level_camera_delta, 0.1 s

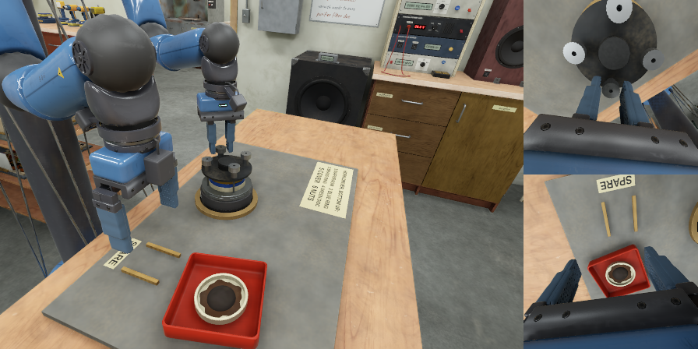R -148 282 320, 0 100 0, 34 0 94, 94. L -76 301 608, 0 100 0, -94 0 -33, 30. Base. Camera 1287, 4 52 85, 100 -7 0

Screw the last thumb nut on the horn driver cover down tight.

R500500500500500500500 L500500501500479500470 B500500500
